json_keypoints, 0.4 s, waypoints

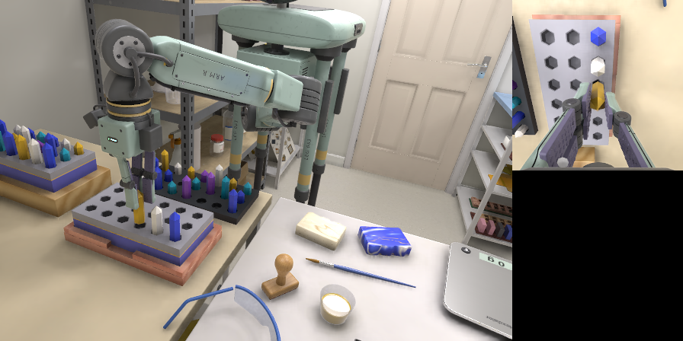R 796 20 1031, -1 0 -100, 100 6 -1, 16. Base. Camera 1185 398 1370, -82 -34 -47, -42 90 9
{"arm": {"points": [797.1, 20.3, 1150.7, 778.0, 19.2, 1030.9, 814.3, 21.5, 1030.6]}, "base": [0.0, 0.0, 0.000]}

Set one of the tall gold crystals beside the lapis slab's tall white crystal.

{"arm": {"points": [796.4, 20.2, 1147.3, 780.6, 19.7, 1027.3, 812.3, 21.6, 1027.3]}, "base": [-0.1, 0.0, 0.000]}
